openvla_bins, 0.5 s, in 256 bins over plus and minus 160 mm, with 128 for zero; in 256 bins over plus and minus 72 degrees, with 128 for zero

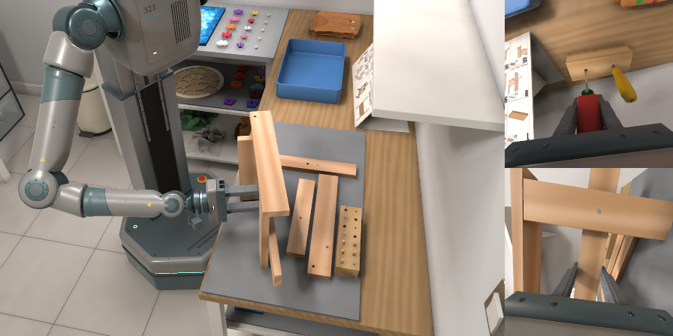R 45 79 1175, 100 -7 6, 1 71 71, 50. L 590 -626 1806, 54 71 45, 32 -67 67, 42. Base. Camera 1818, -1 -71 -71

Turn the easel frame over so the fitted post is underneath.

128 128 128 128 128 128 79 129 155 155 128 128 128 62 128 128 128
